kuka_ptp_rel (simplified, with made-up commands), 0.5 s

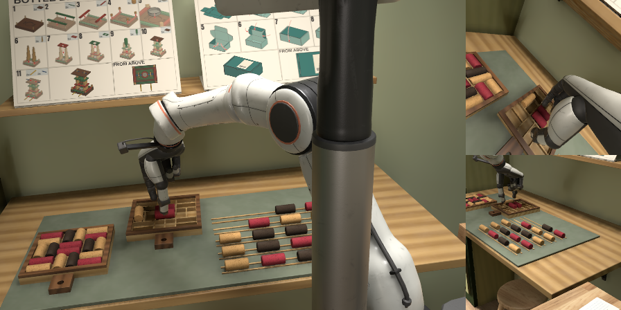R joints -22 22 85 -24 43 9, 722 260 84, 0 0 -100, 99 17 0, 40, tips 21 24 177, 21 109 178, 9 62 104, -14 58 90, -31 56 83. Torso joints 425. Base. Camera -401 340 629, 90 -23 -36, -27 -96 -6

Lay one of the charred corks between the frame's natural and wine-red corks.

PTP_REL {A1 10.28, A2 -7.53, A3 10.23, A4 30.86, A5 0.36, A6 -49.78}
GRIP(40.9)
SET_ring({ring_x 0.1, ring_y -0.2, ring_z 3.9})
